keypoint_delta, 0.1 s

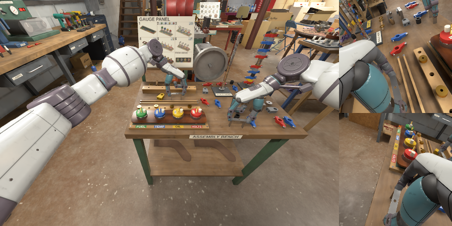R 314 398 390, -6 98 -20, -98 -2 17, 35, tips 22 19 153, 22 95 154, 8 53 90. L 40 402 599, 4 98 -21, -100 2 -9, 35, tips 21 -19 153, 22 -96 155, 9 -54 89. Base. Head 0 43. Camera 450, 0 68 73, 100 0 0

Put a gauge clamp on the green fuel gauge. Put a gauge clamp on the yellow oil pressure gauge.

R500488500485500503515500497t500515498i501486498m501500496 L500488500515500501485500499t501485498i502515498m500500496 B500500500
